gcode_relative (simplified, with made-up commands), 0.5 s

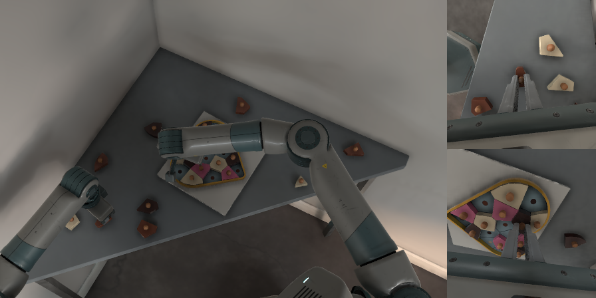R 645 153 44, 30 -20 -93, 54 84 0, 13. L 494 440 27, 0 0 -100, 76 65 0, 13. Base. Camera 7 197 1374, 43 -10 -90, -17 -98 2

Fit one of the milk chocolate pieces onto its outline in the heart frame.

T1 G91 G1 X0.6 Y0.4 Z-0.7 A0.1 B-0.1 C-0.1 S25.0
T2 G91 G1 X0.1 Y0.2 Z0.4 A0.0 B0.0 C0.0 S9.3
